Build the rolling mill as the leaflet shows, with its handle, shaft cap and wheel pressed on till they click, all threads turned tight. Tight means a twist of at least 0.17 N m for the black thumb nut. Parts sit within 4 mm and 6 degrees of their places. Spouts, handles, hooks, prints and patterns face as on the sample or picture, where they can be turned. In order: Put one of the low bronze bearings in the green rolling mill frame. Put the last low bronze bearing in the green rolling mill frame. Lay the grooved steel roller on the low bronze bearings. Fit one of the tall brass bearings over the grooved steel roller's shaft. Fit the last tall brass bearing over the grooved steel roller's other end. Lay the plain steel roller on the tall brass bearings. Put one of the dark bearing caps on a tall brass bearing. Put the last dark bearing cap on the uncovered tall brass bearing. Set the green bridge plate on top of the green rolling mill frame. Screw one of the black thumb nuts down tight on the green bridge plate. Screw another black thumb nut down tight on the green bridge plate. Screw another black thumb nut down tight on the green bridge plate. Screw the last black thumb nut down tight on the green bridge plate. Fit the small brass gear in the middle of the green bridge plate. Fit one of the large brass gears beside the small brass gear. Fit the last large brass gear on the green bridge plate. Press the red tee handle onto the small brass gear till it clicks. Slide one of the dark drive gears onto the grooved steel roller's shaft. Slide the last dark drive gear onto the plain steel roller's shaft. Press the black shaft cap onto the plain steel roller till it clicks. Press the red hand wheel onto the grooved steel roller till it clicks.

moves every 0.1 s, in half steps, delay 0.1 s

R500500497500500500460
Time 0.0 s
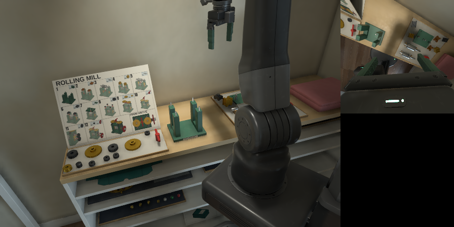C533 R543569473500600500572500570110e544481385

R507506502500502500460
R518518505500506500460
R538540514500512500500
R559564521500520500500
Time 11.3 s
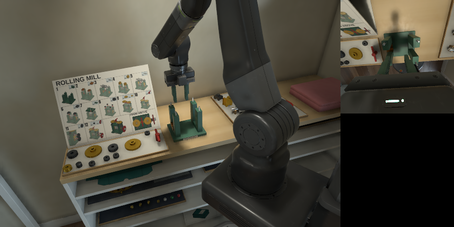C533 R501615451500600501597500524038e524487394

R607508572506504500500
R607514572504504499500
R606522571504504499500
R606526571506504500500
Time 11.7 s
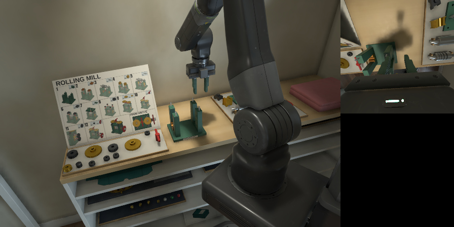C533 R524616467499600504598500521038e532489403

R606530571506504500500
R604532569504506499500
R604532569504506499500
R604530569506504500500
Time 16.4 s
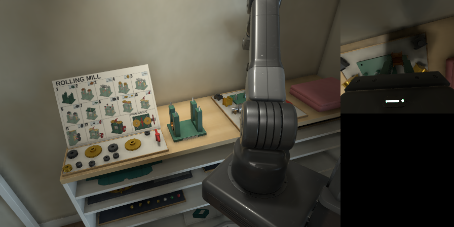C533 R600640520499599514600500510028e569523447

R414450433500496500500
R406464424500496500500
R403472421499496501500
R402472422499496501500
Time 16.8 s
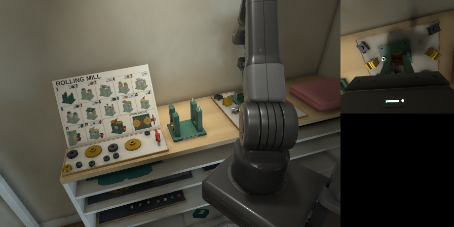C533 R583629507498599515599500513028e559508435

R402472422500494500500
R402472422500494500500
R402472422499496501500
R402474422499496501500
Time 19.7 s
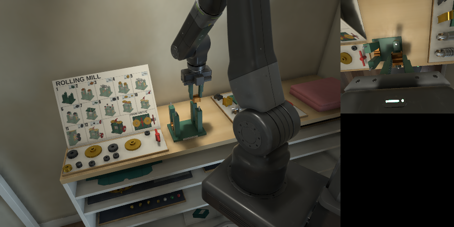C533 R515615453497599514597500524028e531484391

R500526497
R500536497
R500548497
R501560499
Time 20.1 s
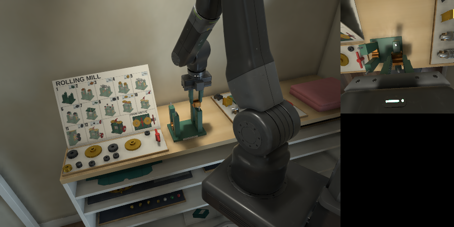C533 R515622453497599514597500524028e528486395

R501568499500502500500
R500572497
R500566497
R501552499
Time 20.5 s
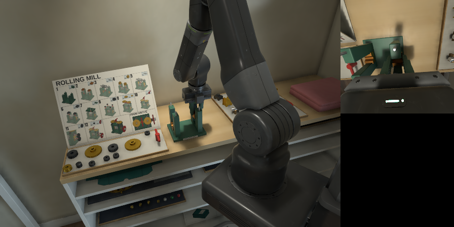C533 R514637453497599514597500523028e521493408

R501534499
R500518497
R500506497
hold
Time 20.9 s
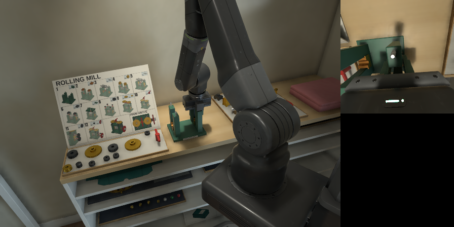C533 R514644453497599514597500523028e516499415

hold
R501500499500500500510
hold
hold
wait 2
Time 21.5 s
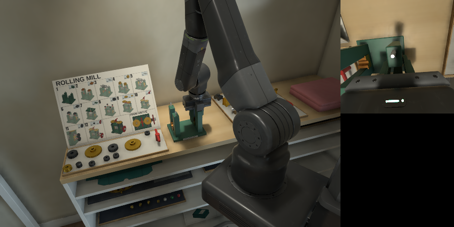C533 R514644453497599514597500523039e516499415

hold
R501488499
R501472499500502500500
R501444499499508501500
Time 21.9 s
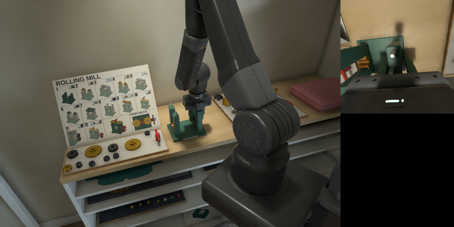C533 R515643453497599514597500523038e516499415

R504410499499518501500
R513392499497528500514
R523392498496534498500
R541420502496542498500
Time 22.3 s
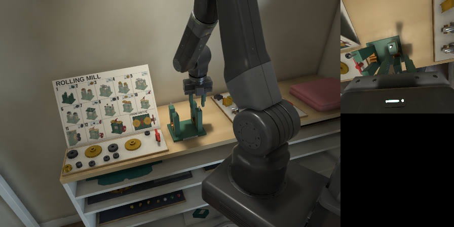C533 R517624453499599512600501507038e526489400

R566464506496552501500
R590504508494560500500
R604530508494564500500
R610542509494566503500
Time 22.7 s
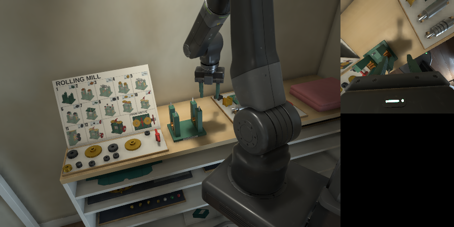C533 R532618455502600508595500468052e535485394

R612544507494568503500
R613544509496568501500
R610544509497566503500
R607544508497566503500
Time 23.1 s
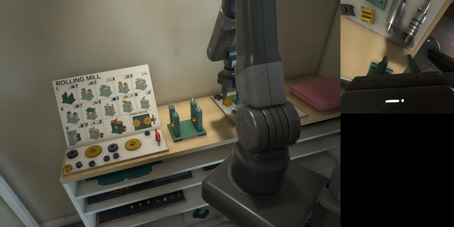C533 R556627457503600503567500426052e542489407

R604542508497564503500
R588534508497552503500
R562524504499536501500
R534512501500520500500
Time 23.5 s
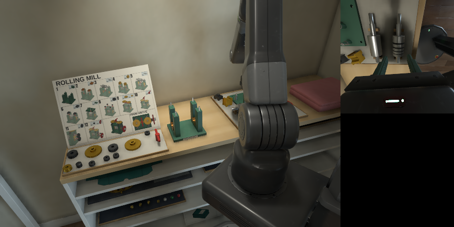C533 R575635459500600500534500406052e554495419

R513504499500508500500
hold
hold
R499500499501500499500
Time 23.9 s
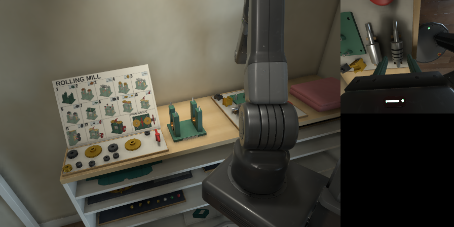C533 R579636459500600499525500403052e558496421

hold
R499504499
R501512499
R501526499
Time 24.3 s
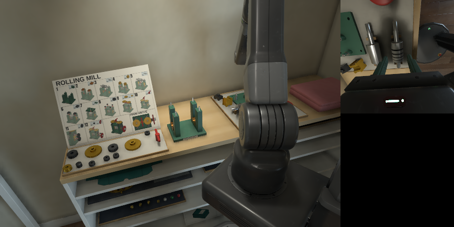C533 R579637459500600500525500403052e557497421

R501542499
R501548499
R501546499
R501534499
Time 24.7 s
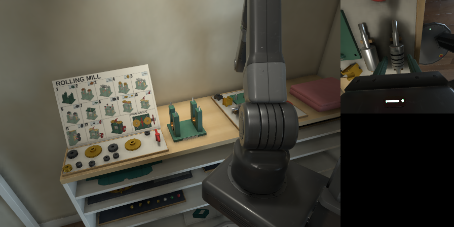C533 R580646459500600500525500403052e559502428

R499520499
R499508499
hold
hold
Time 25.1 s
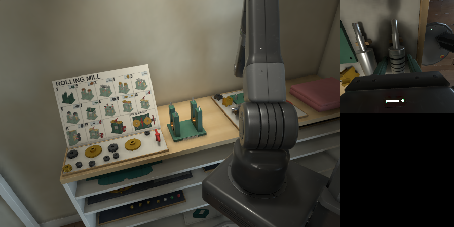C533 R580650459500600500525500403052e559505432

R500498500500502500460
R500498500500502500460
R500500497500500500460
hold
R499500499500500500460
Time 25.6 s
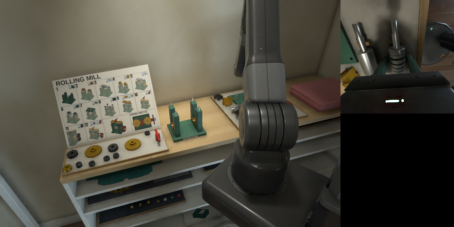C533 R580650459500600500524500403051e559506432

hold
hold
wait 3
R499488499
R499474499
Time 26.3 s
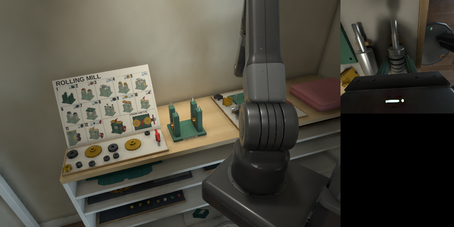C533 R580650459500600500524500403039e559506432

R494450497
R486432497
R461422493
R432426490
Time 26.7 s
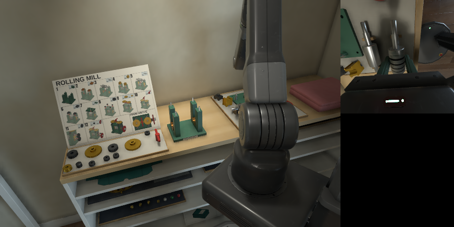C533 R577640459500600500524500403039e557500425

R406436488
R390442486
R384442486
R383442484
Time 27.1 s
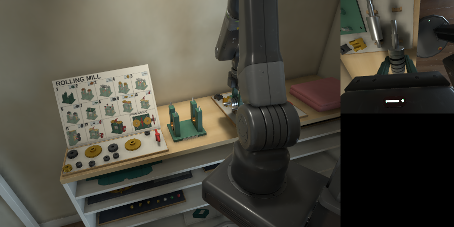C533 R560629457500600500524500403039e546491411

R383442484
R383446484501500501500
R382456486
R382470486
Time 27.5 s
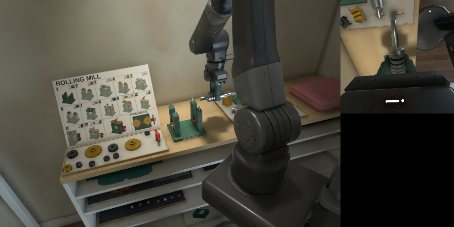C533 R532616453500600500524500403039e537485397

R382490486
R389506487
R415510489
R445506492
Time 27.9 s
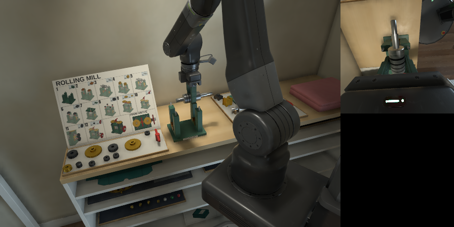C533 R508616450500600500524500403039e528486394

R473500495
hold
hold
hold
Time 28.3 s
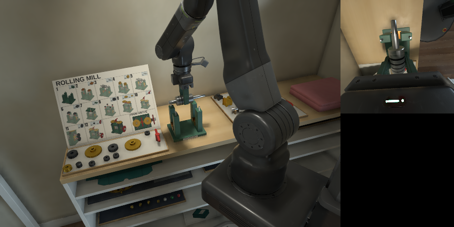C533 R503617450500600500524500403039e524487394

R501502499
R501512499
R501526499
R501536499501500499500
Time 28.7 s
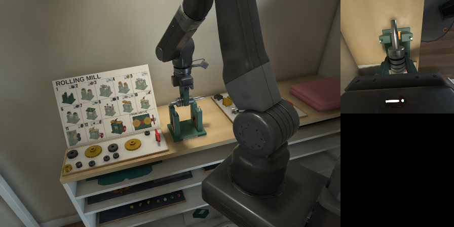C533 R503619450500600500524500403039e523487396

R501548499
R501560499
R501566499
R503566497
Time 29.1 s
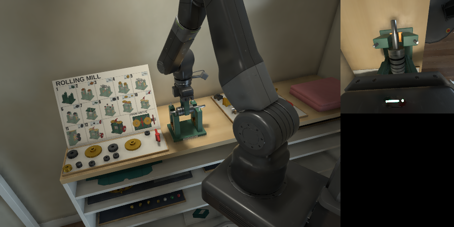C533 R503632450501600501524501403039e517492404

R503554497
R501538499
R500520497
R500508497500500500500
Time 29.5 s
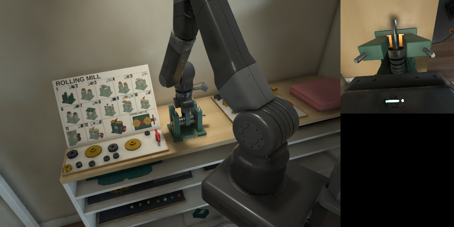C533 R503644450501600501524500403039e510500413

hold
hold
R501500499499500499511
hold
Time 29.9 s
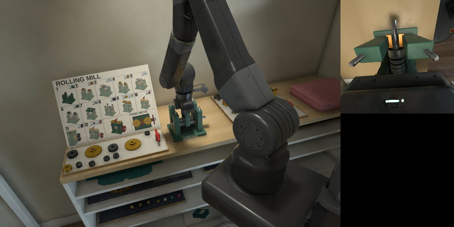C533 R503645450500600500524500403039e509501414

R501500499501500499500
hold
R501496499
R501482499
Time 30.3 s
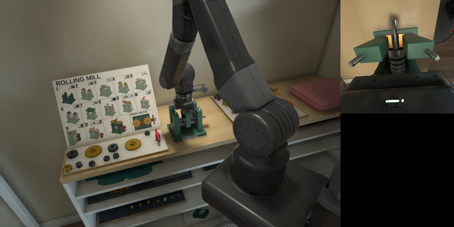C533 R503645450501600501524500403050e509501414

R503464500
R507432502500498500500
R513404507500498500491
R522390515500496500500
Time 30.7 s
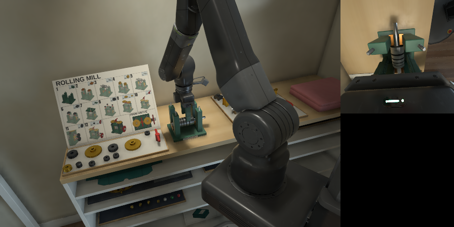C533 R504634451501600501525500403050e514496409

R533394523500494500500
R551424540500492500500
R568462554500492500500
R583502567499492499500
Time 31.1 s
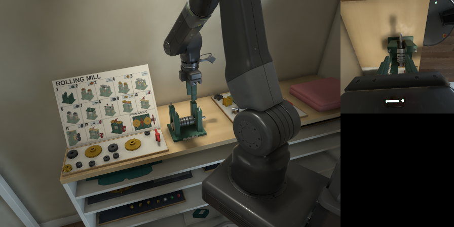C533 R513615457500600501530501404041e527487398

R590530572499492499500
R593546575500492500500
R594550573500492500500
R593550572501490499500
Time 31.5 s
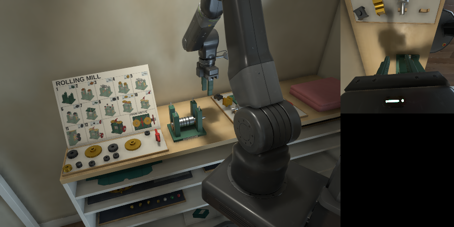C533 R532622473500600500535500406041e533492411

R592550570501490499500
R587548569501492499500
R583546564501492499500
R562534548503494500500
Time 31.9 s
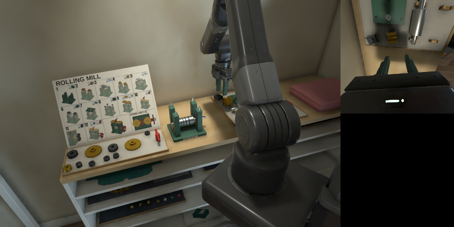C533 R551632489500600499541499409041e540502428

R539520529503496500500
R517508512
hold
R500500497500500500500
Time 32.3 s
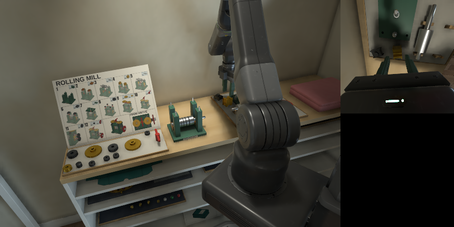C533 R559637495500600500544500410041e545508435

hold
hold
R500506497
R500514497
R501528499
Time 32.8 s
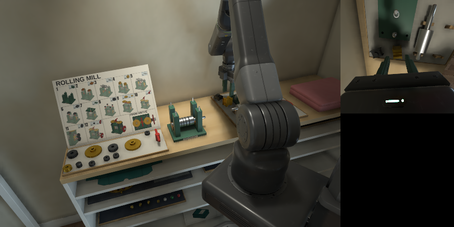C533 R559637494500600500544500410041e545508436

R501536499
R500536497
R500530497
R500518497
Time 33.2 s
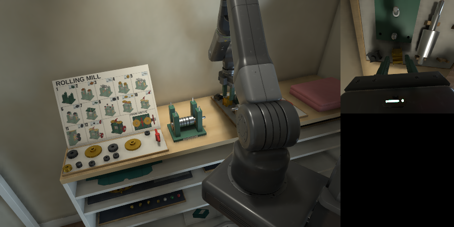C533 R559644495500600500544500410041e545512440

R500508497
R500502497
hold
hold
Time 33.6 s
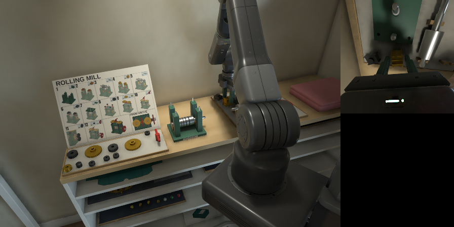C533 R559647494500600500544500410041e545514441

R500498497500500500460
hold
hold
hold
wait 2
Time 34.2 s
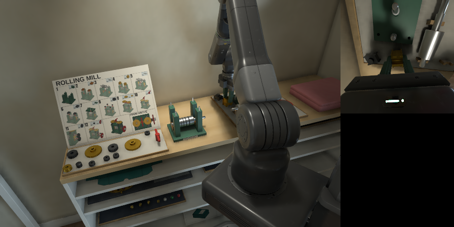C533 R559647494500600500544500410029e545514441

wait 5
R499498496
hold
hold
hold
R499486496
R494472494500498500500
R479450484500488500500
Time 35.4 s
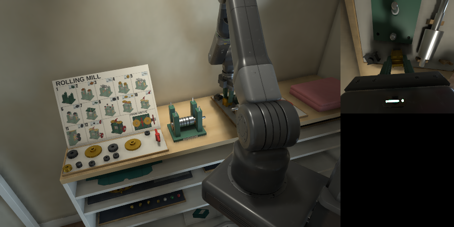C533 R559647494500600500544500410029e545513441

R458432471500476500500
R437420457500464500500
R424420446500454500500
R417422438500450500500
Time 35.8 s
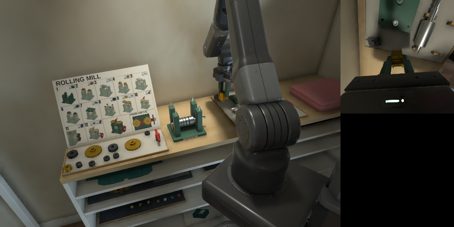C533 R552636490500600500555500416029e541504430

R415422437500448500500
R414420438499448501500
R414424438499448501500
R411440435500448500500
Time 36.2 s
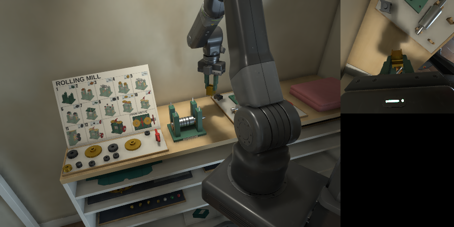C533 R532618476500600500584500446029e534492412

R406460432500446500500
R400484430499444501500
R397502429499444501500
R399512428499446501500
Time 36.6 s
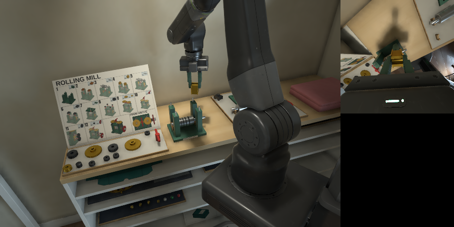C533 R512609462500600500599500484029e530487397

R406514432500450500500
R429510449500460500500
R453506468500474503500
R478502485500488503500
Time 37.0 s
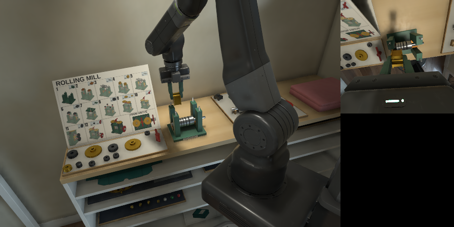C533 R493612448501600500598499519029e522486391

hold
hold
hold
hold
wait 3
